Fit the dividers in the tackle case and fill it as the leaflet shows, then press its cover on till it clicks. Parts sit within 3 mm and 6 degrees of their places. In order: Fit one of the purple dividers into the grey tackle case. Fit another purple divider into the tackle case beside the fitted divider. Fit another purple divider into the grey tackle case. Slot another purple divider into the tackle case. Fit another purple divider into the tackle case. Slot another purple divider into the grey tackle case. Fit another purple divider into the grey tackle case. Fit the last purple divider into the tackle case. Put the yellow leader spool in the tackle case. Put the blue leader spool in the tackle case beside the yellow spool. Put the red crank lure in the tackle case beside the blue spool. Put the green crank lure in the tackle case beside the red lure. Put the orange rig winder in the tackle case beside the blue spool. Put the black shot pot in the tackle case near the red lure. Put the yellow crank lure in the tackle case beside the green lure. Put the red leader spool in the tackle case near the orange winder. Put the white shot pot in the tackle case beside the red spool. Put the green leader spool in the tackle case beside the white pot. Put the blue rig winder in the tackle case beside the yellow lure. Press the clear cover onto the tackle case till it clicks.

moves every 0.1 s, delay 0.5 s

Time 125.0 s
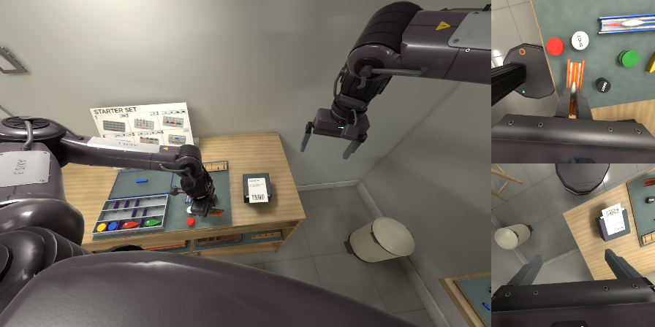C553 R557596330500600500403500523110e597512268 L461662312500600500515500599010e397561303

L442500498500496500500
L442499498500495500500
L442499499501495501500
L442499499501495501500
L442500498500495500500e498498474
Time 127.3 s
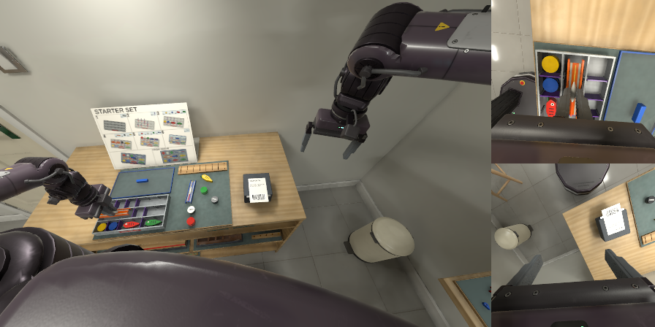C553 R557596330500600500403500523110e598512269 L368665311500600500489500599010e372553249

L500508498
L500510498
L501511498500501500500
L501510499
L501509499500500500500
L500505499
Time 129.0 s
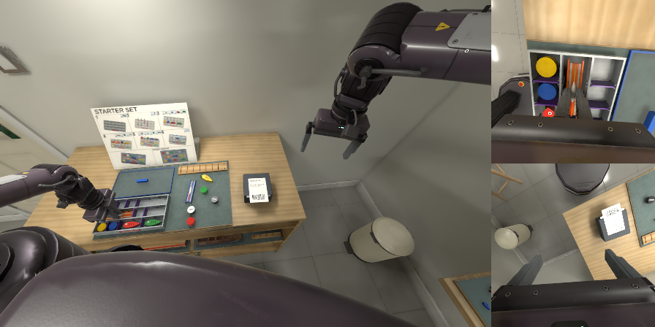C553 R557596330500600500403500523110e598512269 L369673311500600500490500599010e372553254

L502483499
L504480500e500502491
L511482501500502500500
L519487502500503500500
L530493504500504500500
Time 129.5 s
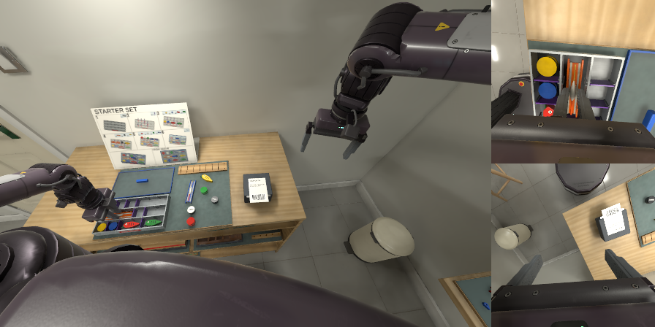C553 R557596330500600500403500523110e598512269 L369671311500600500490500599015e372553254

L539498506500506500526
L547499507500507500500
L554499509500508500500
L557499510500508500500
L558499509500508500500
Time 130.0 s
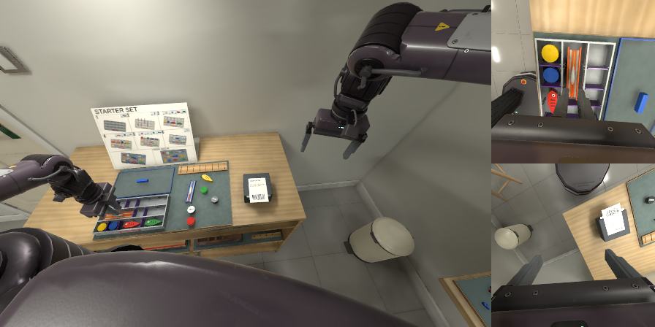C553 R557596330500600500403500523110e598512269 L375663312500600500493500600015e372553249

L558499509500509500500
L558499509500509500500
L558499510500509500500
L558499510500509500500e523504549
L558501509500508499500e529503549
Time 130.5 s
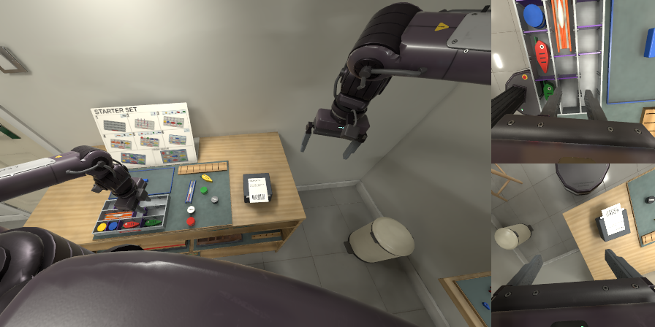C553 R557596330500600500403500523110e598512269 L403663317500600500507500600041e373554260

L557501510500508500500e533503548
L554503508500508500500e535505543
L549504508501508500500e536505537
L540505506500506500500
L531505505500504499500
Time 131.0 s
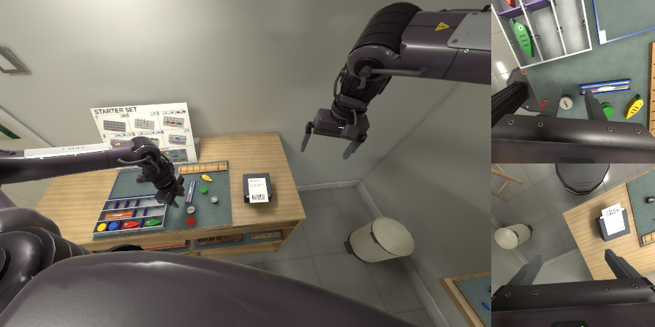C553 R557596330500600500403500523110e598512269 L435663323500600500524500597041e381557283

L520504502500503499500
L512502500500502500500
L505501500
L501500499
hold
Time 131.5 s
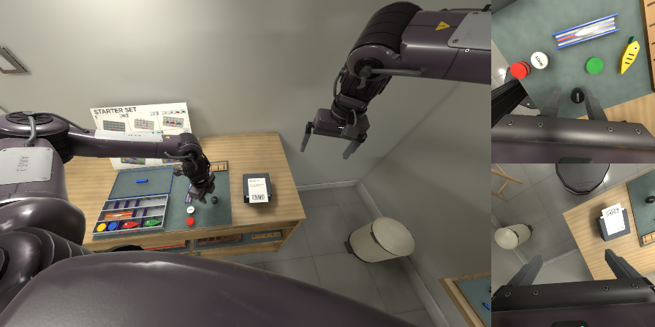C553 R557596330500600500403500523110e597512268 L461666328499600500537501593041e399559305

L500499499
hold
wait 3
L499499499
hold
hold
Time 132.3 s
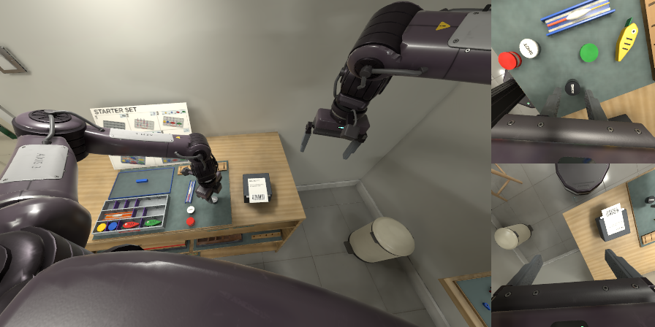C553 R557596330500600500403500523110e598512268 L465667329500600500539500592041e405561308

hold
L501505498
L501510497
L501512498
L501511498501501500497
L500506498
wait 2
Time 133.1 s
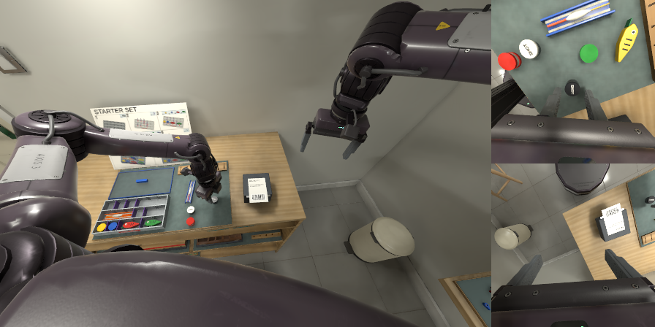C553 R557596330500600500403500523110e598512268 L465668329500600500539500592041e405561308

L500499499500500500497
hold
L501499499500499500497
hold
L500499499500500500497
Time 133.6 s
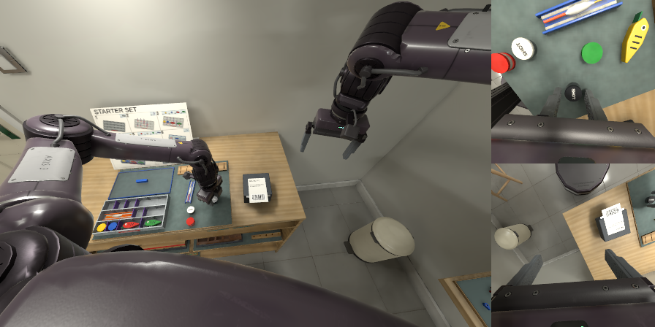C553 R557596330500600500403500523110e598512268 L465673328500600500540500592037e406563309

hold
L500498499
L500494499
L500488499
L498481498
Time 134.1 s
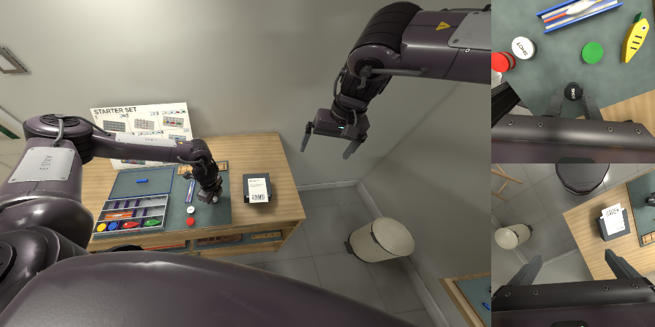C553 R557596330500600500403500523110e598512268 L466672328500600500539500592030e406563309

L495476497
L487479496
L478485495
L467492492
L458497491e471493473
L450499489e469493466
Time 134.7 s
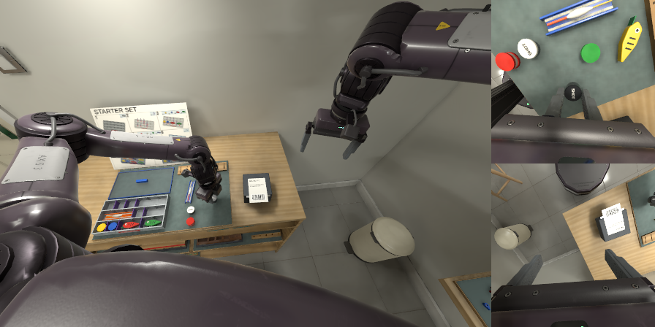C553 R557596330500600500403500523110e597512268 L465668328500600500539500592030e404561308

L444499487
L441500486
L441499487
L442500487
L443501487
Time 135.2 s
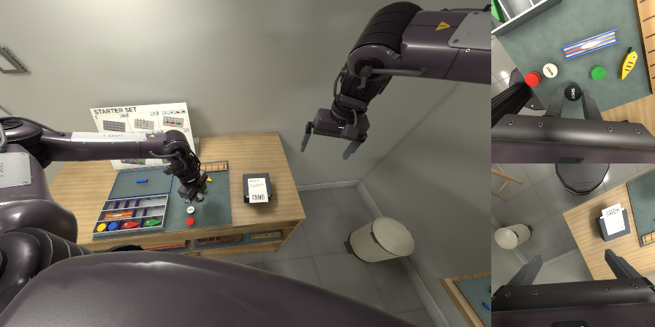C553 R557596330500600500403500523110e598512268 L450661325500600500539500592030e391557297

L446502488
L450502489
L459502491
L469503493e499501487
L480502495e500502492
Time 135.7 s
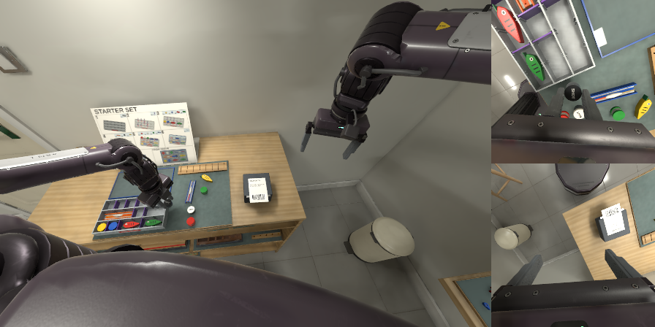C553 R557596330500600500403500523110e598512269 L418661319500600500539500592030e375555270

L489500497e500501497
L495500498e500500501
hold
hold
hold
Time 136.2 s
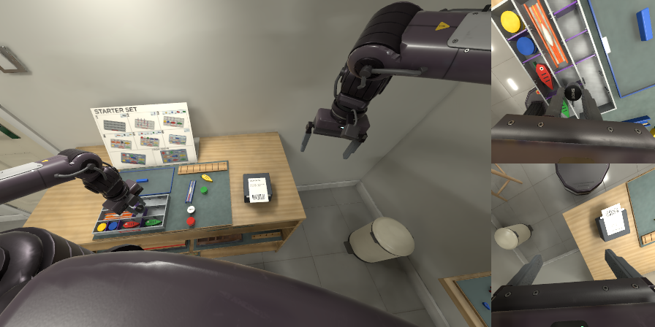C553 R557596330500600500403500523110e598512269 L393663314500600500540500592030e372553254

hold
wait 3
L502505499
L502511499
L501512499
L501509499
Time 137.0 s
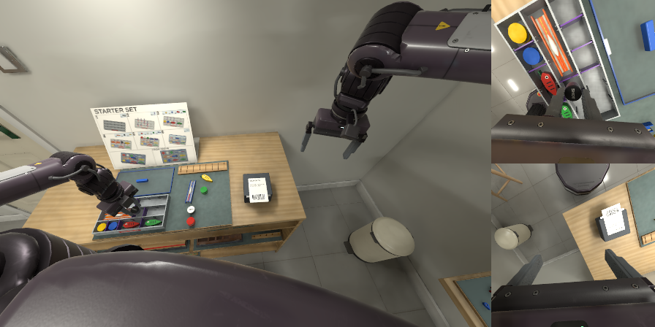C553 R557596330500600500403500523110e598512269 L390664313500600500539500592030e372554252

L501505498
L501501499500500500508
hold
L500499499
hold
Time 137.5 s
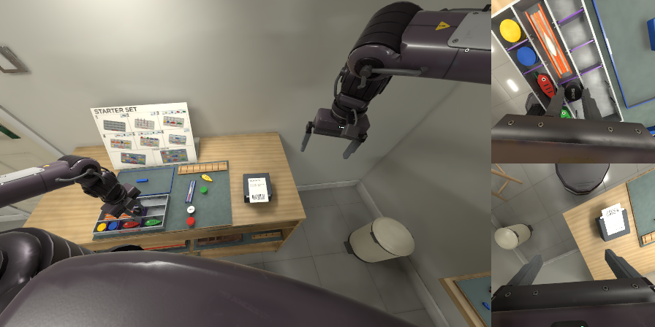C553 R557596330500600500403500523110e598512269 L390668313500600500540500592030e372554255

hold
hold
hold
hold
L503496499
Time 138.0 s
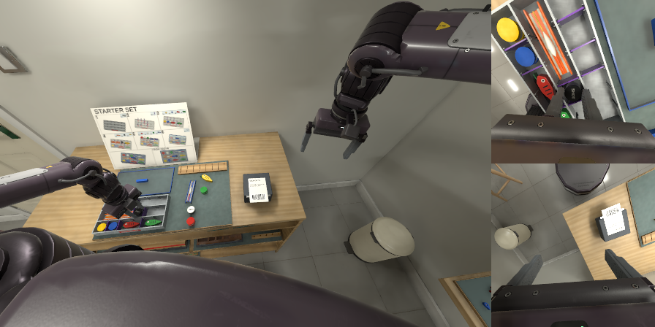C553 R557596330500600500403500523110e598512269 L390669313500600500540500592031e372554257

L505494501
L512491506500501500500
L520489510500502500497
L529490516
L537493521500502500500
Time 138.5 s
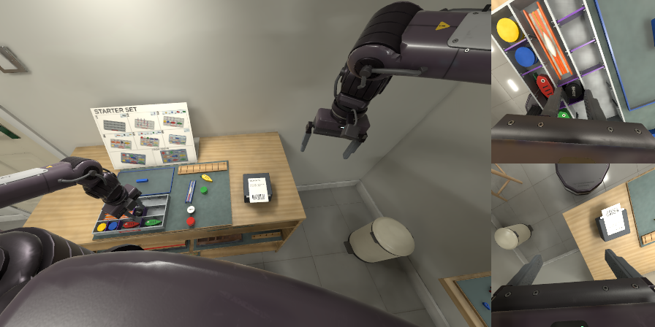C553 R557596330500600500403500523110e598512269 L390669313500600500540500592038e372554256

L545496526500503500500
L552498529500503500497
L554499530500503500500e525501556
L555499531501504500497
L555499532501504500500
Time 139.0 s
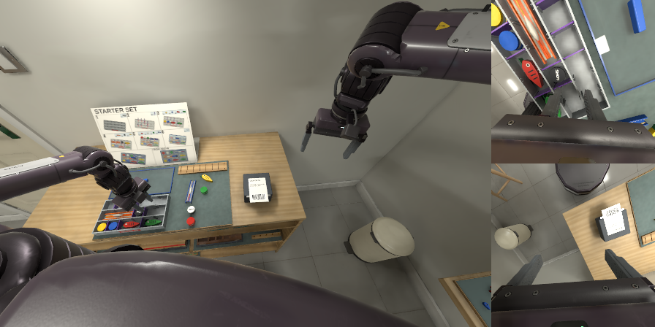C553 R557596330500600500403500523110e598512269 L401665320500600500541500591035e373554262

L554501529500503500497
L551501528500503500500
L546502525500503500500
L538503521
L530503516501502500500
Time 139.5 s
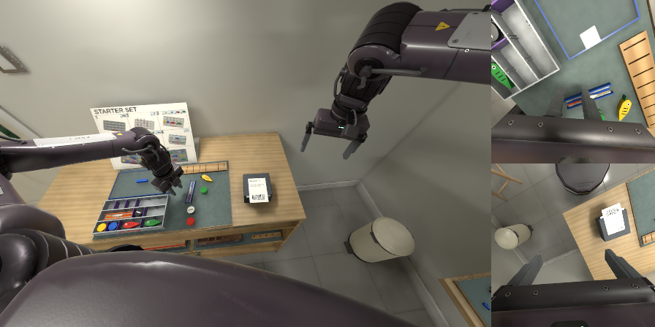C553 R557596330500600500403500523110e598512268 L429664337500600500548500588029e384555288

L520502510
L511500506
L505499502
hold
hold
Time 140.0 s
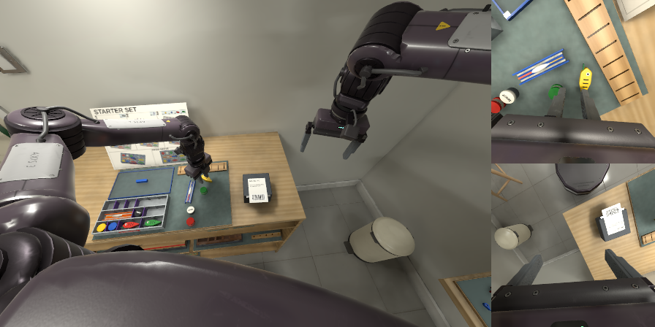C553 R557596330500600500403500523110e597512268 L454666351500600499552501586026e404559308

hold
hold
hold
L499499499
hold
hold
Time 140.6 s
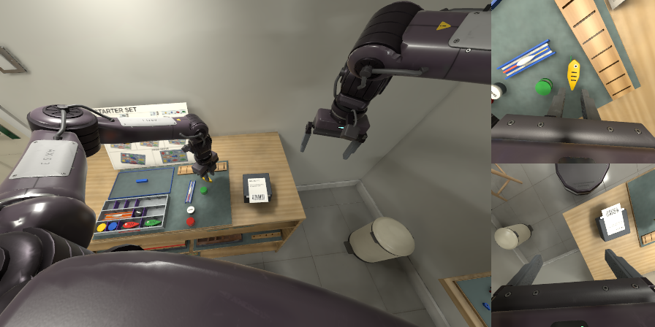C553 R557596330500600500403500523110e598512268 L458667354500600500553500585026e410560311

hold
L500505498
L500510498
L500512498e507504503
L500511498500499500500e507503503
L500510499
L500510498500500500494
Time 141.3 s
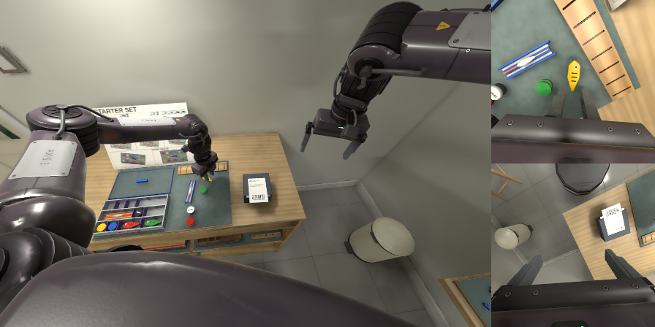C553 R557596330500600500403500523110e598512268 L458667354500600500553500585026e409560311

hold
L500501499
hold
L501499498500500500494
hold
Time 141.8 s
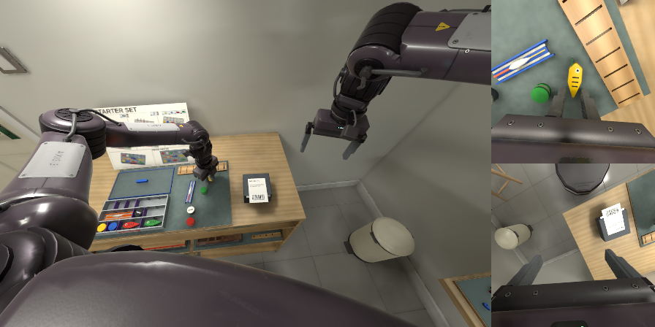C553 R557596330500600500403500523110e598512268 L458674353500600500552500586026e411563312

L500499499500500500494
hold
L500498499
L500493499
L500487498
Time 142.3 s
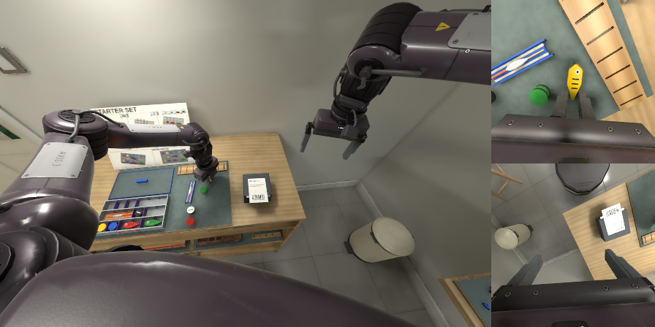C553 R557596330500600500403500523110e598512268 L458675353500600500552500585016e412563312

L499481497
L496477495500498500500
L490479491500495500500
L484485485500493500500
L476492479500491500500
